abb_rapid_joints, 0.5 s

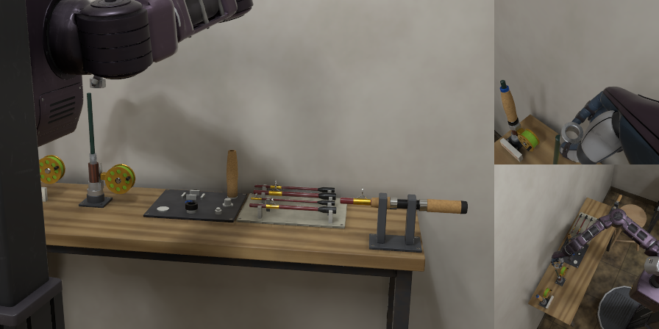R joints 100 15 -106 87 79 -35 75, 549 142 281, -16 47 -87, 95 32 0, 13, tips 13 21 104, 13 56 105, 6 37 53, -9 35 47, -18 35 43. Torso joints 728. Base. Camera -802 -627 537, 91 29 -28, 30 -95 0
MoveAbsJ [100.2,14.5,-105.5,86.8,78.5,-35.0,74.7], vmax, fine, tool0;
g_MoveTo 12.7;
Set_thumb [12.8,21.2,104.2];
Set_index [13.4,55.7,105.1];
Set_middle [5.8,37.3,52.8];
Set_ring [-8.8,35.4,47.2];
Set_little [-18.2,35.0,43.1];
Set_torso [727.6];
Set_base [0.0,0.0,0.0];

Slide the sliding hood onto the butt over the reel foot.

MoveAbsJ [99.6,12.0,-105.0,85.2,77.6,-35.3,75.9], vmax, fine, tool0;
g_MoveTo 0.0;
Set_thumb [13.8,37.4,99.4];
Set_index [15.5,39.3,99.8];
Set_middle [5.8,36.8,53.5];
Set_ring [-8.6,35.3,47.2];
Set_little [-17.7,34.6,43.4];
Set_base [-0.1,0.0,0.0];
